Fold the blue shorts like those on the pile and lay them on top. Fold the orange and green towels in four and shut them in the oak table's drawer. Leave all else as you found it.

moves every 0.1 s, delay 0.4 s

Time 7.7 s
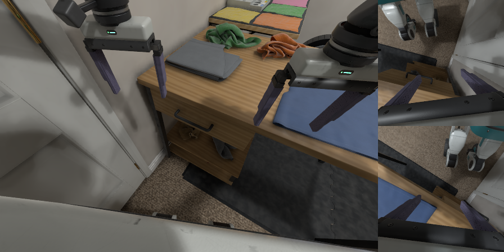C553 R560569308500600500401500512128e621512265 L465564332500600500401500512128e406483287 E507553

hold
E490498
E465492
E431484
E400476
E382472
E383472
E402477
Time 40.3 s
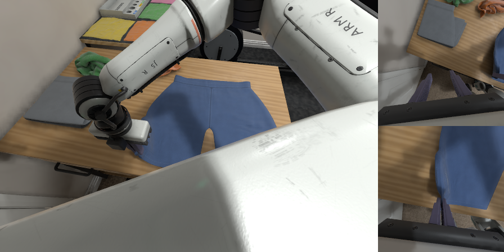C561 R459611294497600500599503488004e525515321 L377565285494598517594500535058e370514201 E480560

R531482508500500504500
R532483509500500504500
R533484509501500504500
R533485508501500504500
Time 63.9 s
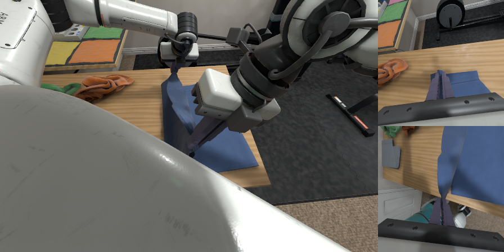C558 R505574289456590494589544512004e601515255 L484600394476583551596514522008e433522339 E532557

R529517503500500502500 L512508502502499503500
R528518503499500502500 L513508502502498503500
R527520503499500503500 L513509502501498503500
R525521503500500503500 L513510502501497504500
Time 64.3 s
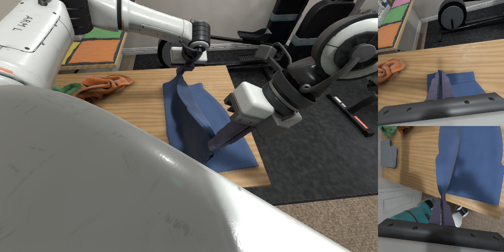C558 R516580290454588494588547511004e608521249 L489603395472581552595517525007e440523340 E532557

R524523503500500502500 L513511501501497504500
R523524503500500502500 L512511501501497504500
R521525502500500502500e505511490 L511511502501498504500
R520526502499500502500 L510511501501498504500
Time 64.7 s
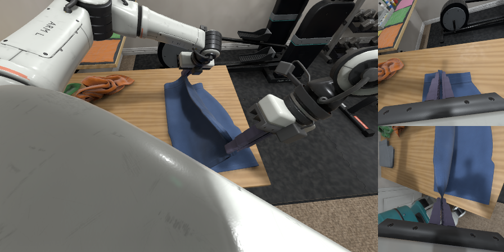C558 R528588291450586493586551511004e614528242 L494607396466578553594521528007e450526340 E532557

R519527503500500502500 L510512501501497503500
R518527502500500502500 L509512502500497503500
R515524502 L507511502500498503500
R512520501500500501500 L505509501501499503500
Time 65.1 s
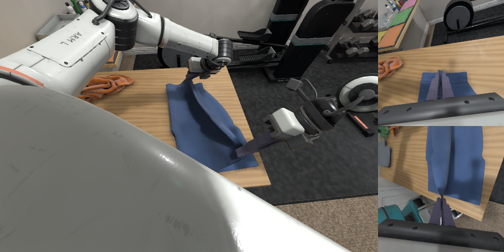C558 R538599292447584493584554511004e618534236 L499611397459575552591527532007e462531339 E532557

R508515501500500501500 L504507501501499502500
R506510501 L503504500
L501502500
R501501500
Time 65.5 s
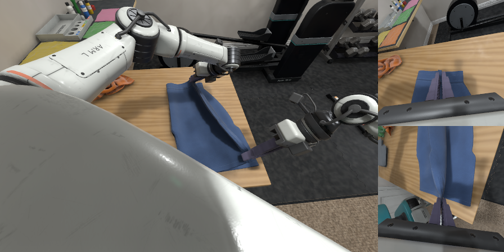C558 R546611293444583492582556511004e618541233 L503617397453573550587532537007e473538335 E532557

hold
hold
hold
hold
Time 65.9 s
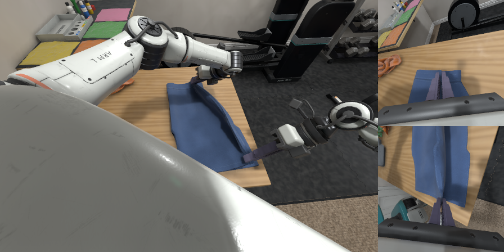C558 R549615294443582492581557511004e618543233 L505618397451572550587533537007e475540334 E532557

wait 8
R501503500500500503500 L501501500501499501500
R503506501499500505500 L502503500501499502500
R505510501499500507500 L503505501502499503500
R506512502499500508500 L503506501504498503500
R507513502499500509500 L502506501504498502500
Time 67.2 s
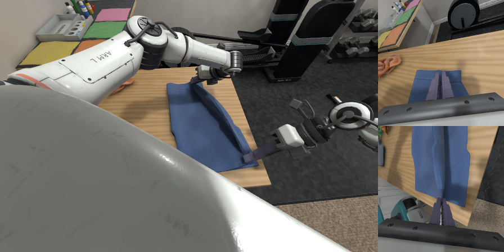C558 R549615294444582493581557511004e618543233 L504618397451572550587533537007e475539334 E532557

R506512503499500509500 L503506501504498502500
R505510502499500507500 L503505500503499502500
R504508501499500505504 L502503500502499502510
hold
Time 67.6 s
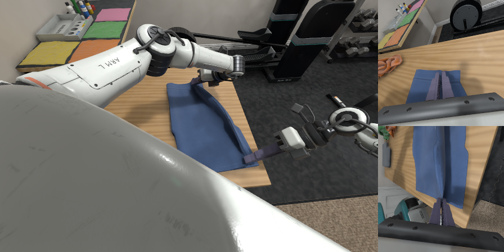C558 R551618294436576491575565510004e618548232 L505620398447568551585535541007e480543331 E532557

R500501501500500500517 L500501500500500500519
hold
R501500500
hold
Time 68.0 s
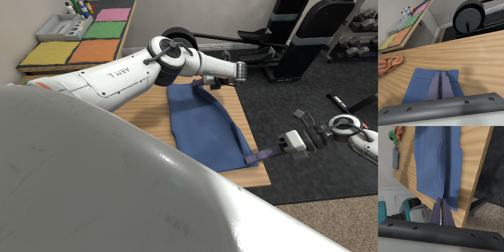C558 R553623295427568490567573509004e616554232 L506622398444564553582535544010e486547327 E532557

hold
hold
hold
hold
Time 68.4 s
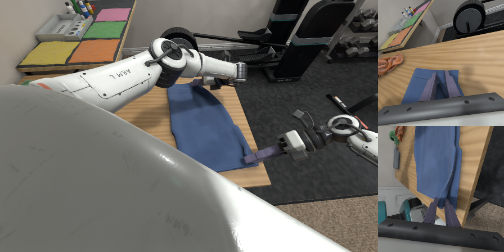C558 R553623295427568490568573509021e616554232 L506622398444564553582535544026e485547327 E532557

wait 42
R500500500500500500507 L500500500500500500508
hold
hold
hold
hold
hold
L501500500
R505500501 L504500500501500500500
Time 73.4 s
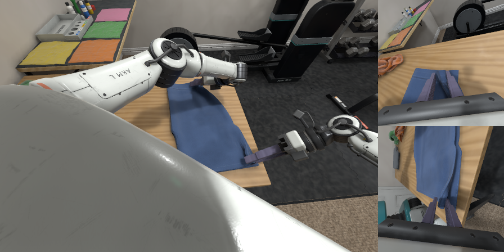C558 R553623295428568490568573509028e616554232 L506622398444564553583535544034e485547327 E532557

R511500501 L508499500
R517499501 L513497501502501499500
R522498502 L517496500503502499500
R527496503 L519493499504502499500
R529494503 L519491498503502498500
R528490503 L518487497502503497500
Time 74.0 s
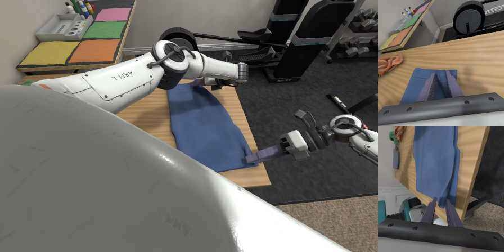C558 R555623296428568490568573509028e616554232 L508622398444564553582535544034e487548326 E532557

R525486504 L516484495501503497500
R522481505 L514480493500503497500
R518478505500500499505 L512478492500503497504
R511477505502501497500 L507476489498504496500
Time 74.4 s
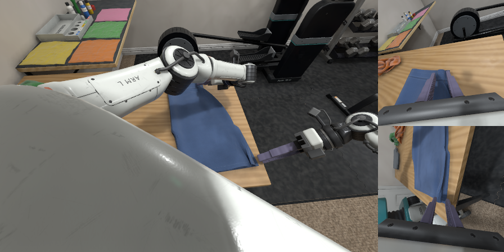C558 R566621297427568490568573509028e616552232 L516619398447562558584531544034e492548322 E532557

R504476505504501494510 L502475486495504496508
R501475504505501492500e506490494 L499474485494503495500e477469514
R501476504505502491515e508478490 L498475485494503495504
R502477504505502492500 L495476485494504496500
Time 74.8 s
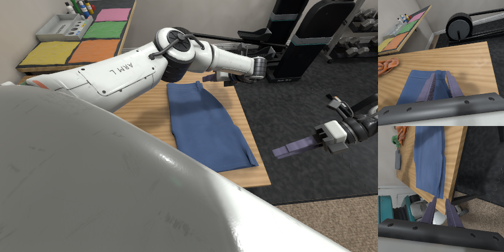C558 R576614299428568490568573509028e617549233 L522611395453564561588527540034e489540326 E532557

R502477505504502492504 L492478484494503497503
R501477505504501493500 L491477485494503496500
R501478504504501493504 L489478484494503496504
R501478504504501494500 L486479485495502497500
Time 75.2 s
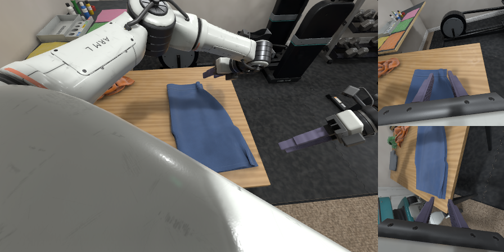C558 R577604301436576497576564512043e620542229 L523601389462572559592523532046e479529333 E532557

R501479505504501494503 L486480485495502497500
R502480504503501494500 L484481485495502497500
R502481504503501495500 L483481485495502497504
R501483503503501496500 L484484487496502498500e477488500
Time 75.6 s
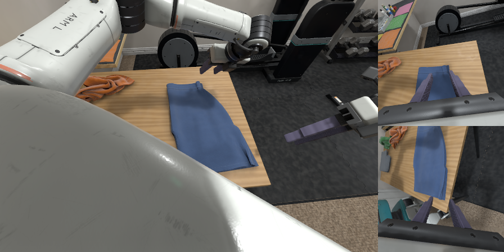C558 R578592303446584504583553514051e623533225 L518589381470579554595519525053e464518337 E532557

R501487502502501496503 L488488490497502499500e482489499
R500491502501501497500 L491492493498501499500
R500494502 L493494495
L496497498499500500500
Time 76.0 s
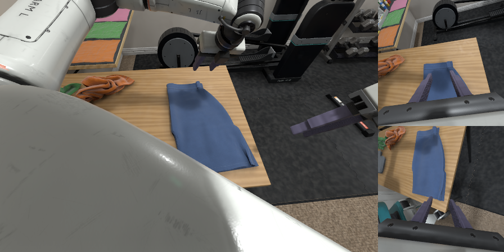C558 R579584305453588509588545516054e623528224 L511581374476584549597516520057e452513338 E532557

hold
R500500500501500500500
hold
hold
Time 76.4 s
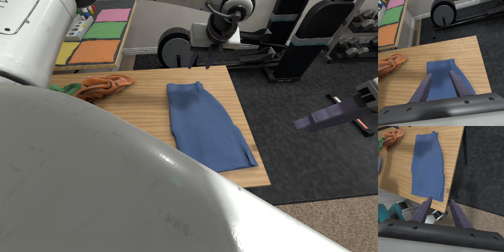C558 R579580306456589511589542515057e623526224 L507578371478585548597515518057e448511338 E532557

B500500501
B500500509
B500500523
L499500500 B500500540
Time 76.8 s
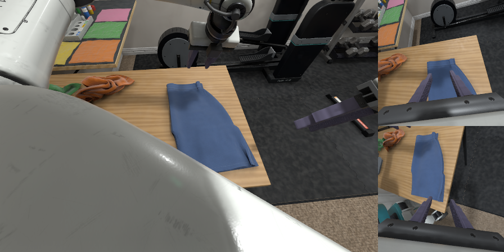C558 R579580306456589512589542516057e623526224 L507578371478585547597515518057e448511338 E532557

R498500501 B500500554
L498500500 B500500563
B500500567
R500500500 L499500500 B500500568
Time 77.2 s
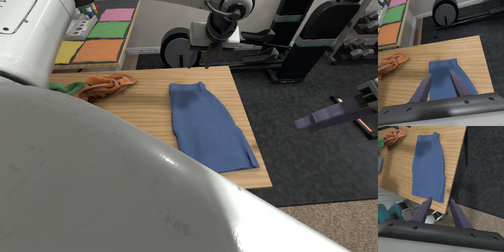C558 R579580306456589512589542516057e623526224 L507578371478585547597515518057e447511338 E532557

R500500500500499500500 B500500564
B500500556
R500500500500500500500 L501500500 B500500543
B500500528
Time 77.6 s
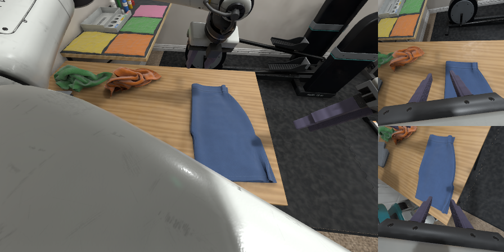C558 R579580306456589512589542516057e623526224 L507578371478585547597515518057e447511338 E532557

R502500499
L502500499
hold
hold
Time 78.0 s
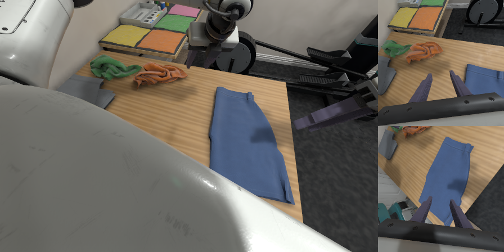C558 R579580306456589511589542516057e623526224 L507578371478585547597515518057e447511338 E532557

hold
E498500
E481500
E452500
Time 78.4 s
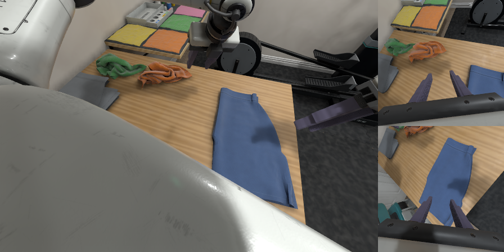C558 R579580306456589511589542516057e623526224 L507578371478585547597515518057e447511338 E532557

E419500
E397500
E393500
E411500
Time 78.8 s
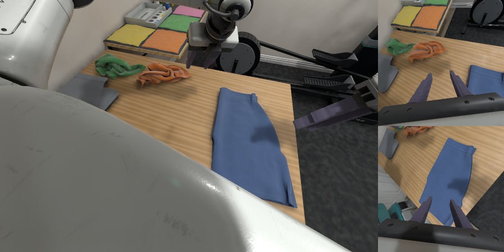C558 R578580307456589511589542518057e623526226 L505578371477585547597515520057e446511337 E530557

E443500
hold
hold
hold
